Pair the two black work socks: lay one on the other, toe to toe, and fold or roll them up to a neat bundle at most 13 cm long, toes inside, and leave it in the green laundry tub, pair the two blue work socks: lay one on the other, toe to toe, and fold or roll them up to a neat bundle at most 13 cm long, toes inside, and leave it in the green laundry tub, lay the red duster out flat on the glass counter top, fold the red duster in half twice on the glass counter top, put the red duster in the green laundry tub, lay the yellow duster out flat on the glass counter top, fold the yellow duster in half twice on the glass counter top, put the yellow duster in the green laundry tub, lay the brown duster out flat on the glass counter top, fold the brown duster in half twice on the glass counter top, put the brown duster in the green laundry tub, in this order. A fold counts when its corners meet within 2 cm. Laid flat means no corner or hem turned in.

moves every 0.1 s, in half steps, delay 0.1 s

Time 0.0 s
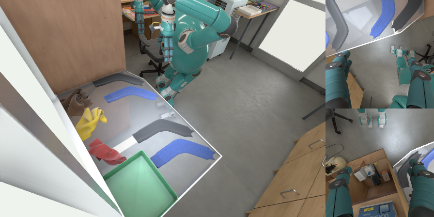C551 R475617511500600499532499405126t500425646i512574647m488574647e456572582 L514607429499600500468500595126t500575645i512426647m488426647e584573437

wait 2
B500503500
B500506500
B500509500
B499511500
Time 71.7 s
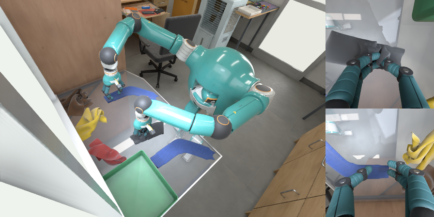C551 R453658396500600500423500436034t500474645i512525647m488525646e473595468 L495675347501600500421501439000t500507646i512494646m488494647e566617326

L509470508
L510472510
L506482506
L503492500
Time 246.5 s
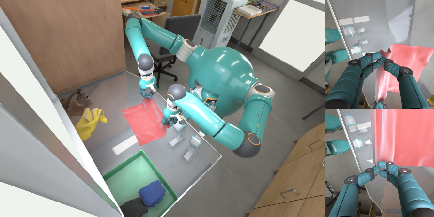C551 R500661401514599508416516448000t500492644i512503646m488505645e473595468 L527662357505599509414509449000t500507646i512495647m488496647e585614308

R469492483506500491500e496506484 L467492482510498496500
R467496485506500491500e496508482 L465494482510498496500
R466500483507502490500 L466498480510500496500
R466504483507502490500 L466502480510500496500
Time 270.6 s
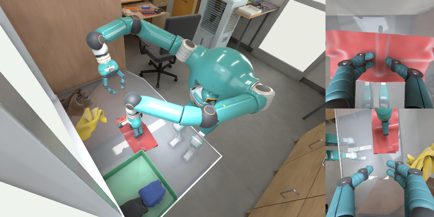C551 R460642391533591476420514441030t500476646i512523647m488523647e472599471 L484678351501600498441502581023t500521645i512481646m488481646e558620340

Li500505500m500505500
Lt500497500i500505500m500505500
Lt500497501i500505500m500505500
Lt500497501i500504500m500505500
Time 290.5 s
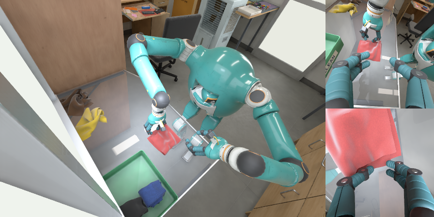C551 R510677355496600498409496458026t500479645i512521647m488521647e481598421 L550640325455562564570480569044t500531646i512470646m488470646e642637296

Rt500504501i500494500m500494500
Rt500504501i500494500m500494500
Rt500504501i500494500m500494500
Rt500504500i500494499m500494499
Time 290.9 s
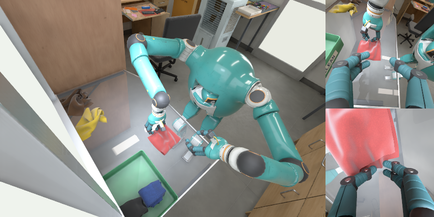C551 R510677355496600498409496458012t500485645i512514647m488514647e481598421 L550640325455562564570480569044t500531646i512470646m488470646e642637296

Rt500504500i500494499m500494499
Rt500504501i500495500m500494500
Ri500495500m500495500
Rt500498500i500495500m500495500
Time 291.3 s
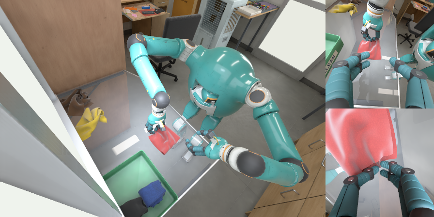C551 R509677355496600498409495458000t500491645i512509647m488506647e481598421 L550639325455562564570480569044t500531646i512470646m488470646e642637296

R499510501t500498500i500497500m500495500
Rt500509496i500493497m500494497
R500510503500500500500t500518492i500487494m500489494
Rt500524488i500483491m500485491
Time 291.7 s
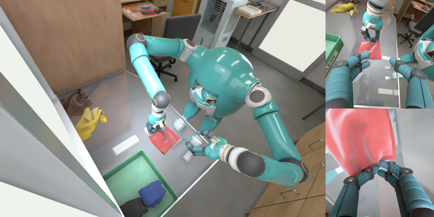C551 R509677355496600498409495458000t500491645i512507647m488501646e481598421 L549640325455562564570480569044t500531646i512470646m488470646e642637296

Rm500487492
hold
R500506500
Re503496497
hold
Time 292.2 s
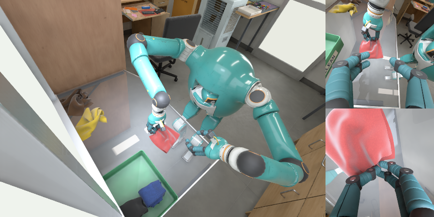C551 R509677355495600497409495458000t500495644i512506646m488499645e481598421 L550639325455562564570480569044t500531646i512470646m488470646e642637296

hold
hold
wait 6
R497492503499500496500
R494476503496500493500
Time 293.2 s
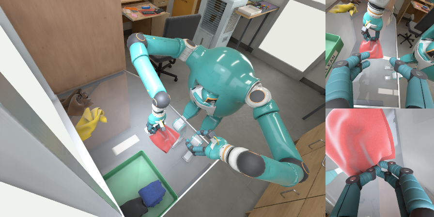C551 R510677355495600497409495458000t500495644i512506646m488499645e482598421 L550639325455562564570480569044t500531646i512470646m488470646e642637296

R494468503494500492500
R496466504494500492500
R496466504494500492500
R494468503494500492500
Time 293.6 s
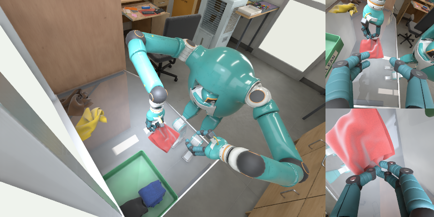C551 R509671356501600494409498458000t500495644i512506646m488499645e479596426 L549639325455562564570480569044t500531646i512470646m488470646e642637296

R496480501
hold
hold
hold
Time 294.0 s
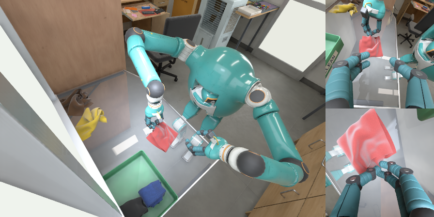C551 R508667356505599491409501458000t500495644i512506646m488499645e478595429 L549640325455562564570480569044t500531646i512470646m488470646e642637296

hold
R500478500494500500500
R500456500492500500500
R501444501490500499500e503472523
R501446501492500500500
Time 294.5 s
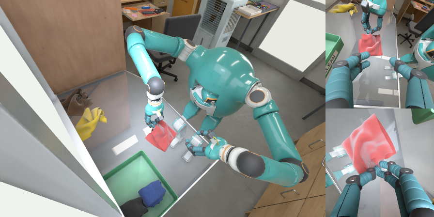C551 R508662356505599488409499458000t500495644i512506646m488499645e478594432 L549640325455562564570480569044t500531646i512470646m488470646e642637296

R500446500492500500500
R500446500490500499500
R500448500490500499500
R500448500490500501500
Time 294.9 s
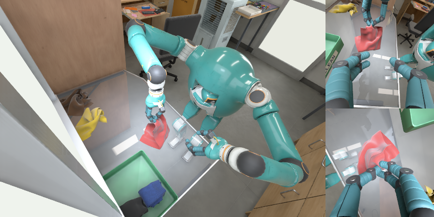C551 R508649356506598480409497458000t500495644i512506646m488499645e478588438 L549639325455562564570480569044t500531646i512470646m488470646e642637296

R500446500490500501500
R501446501492500500500e506478520
R501446501490500499500e506478520
R500448503490500499500
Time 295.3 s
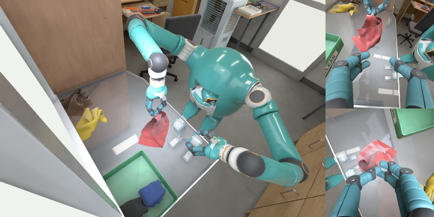C551 R508637356505596473409493459000t500495644i512506646m488499645e479584442 L549640325455562564570480569044t500531646i512470646m488470646e642637296

R499446507489500500500
R497444511486502500500
R499444516484502499500
R499444516484500499500
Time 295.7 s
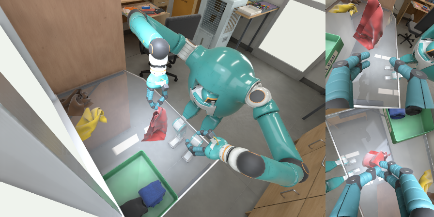C551 R508627358505594465409490460000t500495644i512506646m488499645e479582447 L549640325455562564570480569044t500531646i512470646m488470646e642637296

R499444516483500500500
R499442516483500500500e504488541
R497442517484500499500
R497444517484500499500
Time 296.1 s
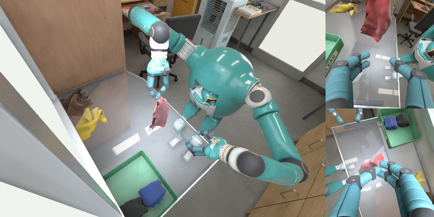C551 R508613361505588452409485462000t500495644i512506646m488499645e480579458 L549640325455562564570479569044t500531646i512470646m488470646e642637296

R497444517486500500500
R497444517486500500500i500483492
R499442516483500500500
R499444516483500500500
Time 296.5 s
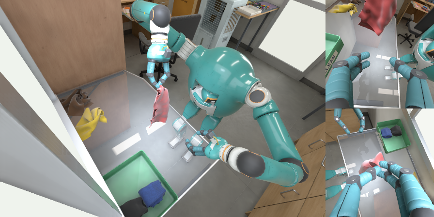C551 R507602364506583444409482463000t500495644i512506646m488499645e480579463 L549640325455562564570480569044t500531646i512470646m488470646e642637296

R499444516484500499500e507494530
R497448514486502500500
R497466508492502500500
hold
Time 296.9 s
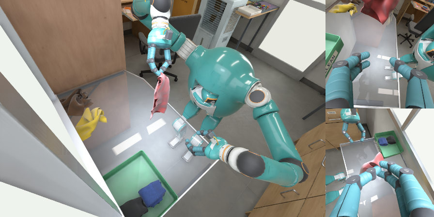C551 R507590368505575435409477466000t500495644i512506646m488499645e481578469 L549640325455562564570479569044t500531646i512470646m488470646e642637296

R500500500
hold
hold
hold
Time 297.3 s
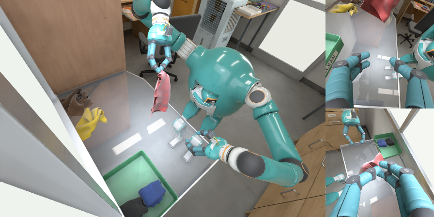C551 R507588368505575434408477467000t500495644i512506646m488499645e481578469 L549640325455562564570480569044t500531646i512470646m488470646e642637296

hold
hold
hold
hold
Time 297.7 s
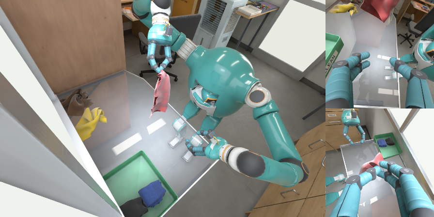C551 R507588368505575434408477467000t500495644i512506646m488499645e481578469 L549640325455562564570480569044t500531646i512470646m488470646e642637296

hold
hold
hold
hold
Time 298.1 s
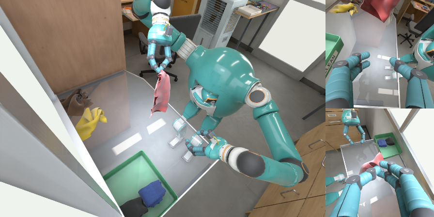C551 R507588368505575434408477467000t500495644i512506646m488499645e481578469 L549640325455562564570480569044t500531646i512470646m488470646e642637296

hold
hold
R497498503499488507500 L496498504504500507500
R496496507497478514500 L492496509507500513500
R494496509496474516500 L490498510509500514500
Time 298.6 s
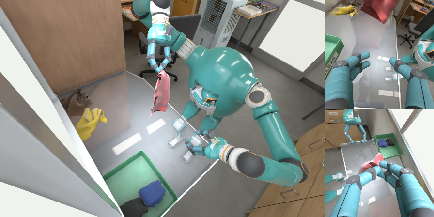C551 R507588368507575434411474462000t500495644i512506646m488499645e481578469 L549639325453559566570481568044t500531646i512470646m488470646e642638296

R494494509497474517500 L492498509509500514500
R493496507497474517500 L490496507509500514500
R494496506497474517500 L489496509507500516500
R494494506497474517500 L490496510507498516500
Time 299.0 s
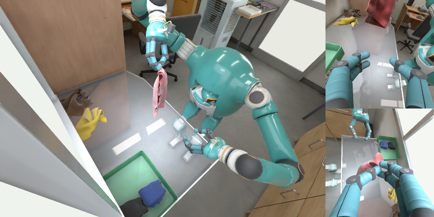C551 R505587370510574433424462447000t500495644i512506646m488499645e480580471 L547638327447550569572484567044t500531646i512470646m488470646e643643297

R494494509497474517500 L492498509507498513500
R494496509497474517500 L492496509509500514500e503518506
R494496509499474516500 L489496509509500514500
R496496507499474516500 L489498509509500514500
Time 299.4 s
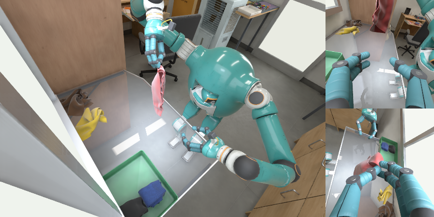C551 R504586372514574434444451433000t500495644i512506646m488499645e479582471 L544637329441539571574489567044t500531646i512470646m488470646e644648298

R496494507497474517500e501500504 L490498510507500516500
R496496507497474517500m500487493 L490496510507500516500
R494494509497474517500 L490496510509498514500
R493496507499474516500 L490496510509498514500
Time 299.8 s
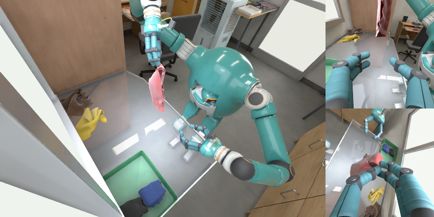C551 R503585374517575436462445426000t500495644i512506646m488499645e479582472 L542636331438529573574493566044t500531646i512470646m488470646e644653300

R493496507499474516500 L490498507509500514500
R494496506497474517500 L490496507509500514500
R496494507497474517500 L490496510507500513500
R496494507497474517500 L490496510506500514500
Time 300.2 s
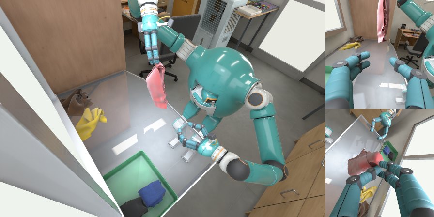C551 R502584375520576438484440422000t500495644i512506646m488499645e479583471 L540635333435518574574496567044t500531646i512470646m488470646e643659302

R496496507497476514500 L490498507506498514500
R496498504497484508500 L494500503506498508500
R499500501500494503500 L499500501
hold
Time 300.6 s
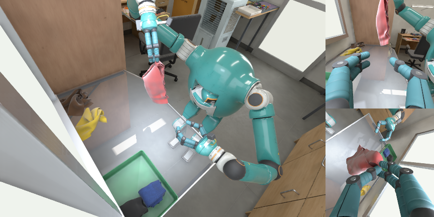C551 R501583376522577440501438422000t500495644i512506646m488499645e478584470 L538635334433510574574500567044t500531646i512470646m488470646e642665305

hold
hold
hold
hold
